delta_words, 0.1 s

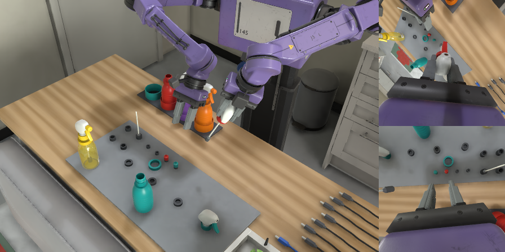R -20 799 905, -29 89 -37, -79 0 61, 34. L 105 662 790, -33 92 20, 92 36 -16, 29. Base. Camera 945, 0 67 74, 100 0 0

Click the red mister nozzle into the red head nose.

R left 12 down 14 near 8 tipaway 1 tipright 1 L right 0 close 10 B500500500
